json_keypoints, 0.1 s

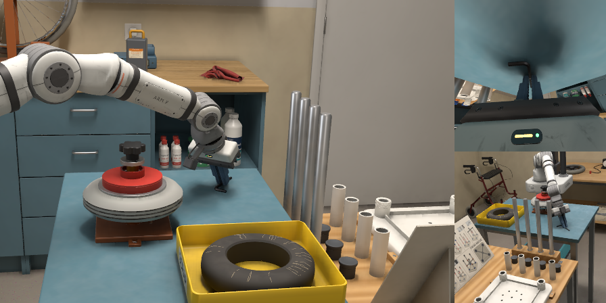R 772 457 15, 31 40 -86, -80 60 0, 6. Base. Camera 511 -932 534, 18 94 -30, 98 -18 4
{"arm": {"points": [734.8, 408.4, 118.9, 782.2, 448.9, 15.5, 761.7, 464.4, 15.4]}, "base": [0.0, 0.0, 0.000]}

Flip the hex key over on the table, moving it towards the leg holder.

{"arm": {"points": [735.1, 408.5, 118.5, 788.0, 444.7, 15.2, 756.3, 468.7, 15.0]}}
